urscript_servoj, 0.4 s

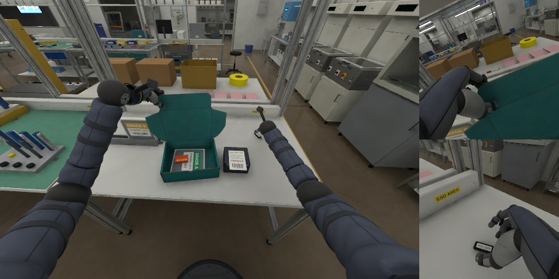R joints 47 21 -27 58 -4 -59 101, 779 -347 58, 59 19 -79, 34 -94 3, 38, tips 15 10 124, 15 84 125, 6 44 74, -10 40 66, -21 39 59. L joints 54 28 -25 100 33 -75 39, 678 168 303, 39 -32 -87, -92 -6 -39, 9, tips 15 -35 125, 24 -58 125, 7 -59 125, -10 -40 65, -21 -39 59. Torso joints 696. Base. Camera 133 -4 593, 73 -3 -68, -5 -100 0
servoj([0.8257, 0.3578, -0.4712, 1.0073, -0.0780, -1.0361, 1.7670]) # right
rq_move(153) # right
set_thumb([0.015, 0.010, 0.124]) # right
set_index([0.015, 0.084, 0.125]) # right
set_middle([0.006, 0.044, 0.074]) # right
set_ring([-0.010, 0.040, 0.066]) # right
set_little([-0.021, 0.039, 0.059]) # right
servoj([0.9434, 0.4835, -0.4381, 1.7529, 0.5727, -1.3160, 0.6846]) # left
rq_move(232) # left
set_thumb([0.015, -0.035, 0.125]) # left
set_index([0.024, -0.058, 0.125]) # left
set_middle([0.007, -0.059, 0.125]) # left
set_ring([-0.010, -0.040, 0.065]) # left
set_little([-0.021, -0.039, 0.059]) # left
set_torso([0.696])
set_base([0.000, 0.000, 0.0000])

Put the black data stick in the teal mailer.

servoj([0.8262, 0.3367, -0.4760, 0.9433, -0.1037, -0.9833, 1.7891]) # right
rq_move(173) # right
set_thumb([0.015, 0.016, 0.124]) # right
set_index([0.015, 0.077, 0.125]) # right
servoj([0.8650, 0.5079, -0.4261, 1.8437, 0.5048, -1.2316, 0.7006]) # left
rq_move(233) # left
set_middle([0.007, -0.059, 0.126]) # left
set_ring([-0.010, -0.040, 0.066]) # left
set_little([-0.021, -0.039, 0.060]) # left
set_base([0.000, 0.000, 0.0003])
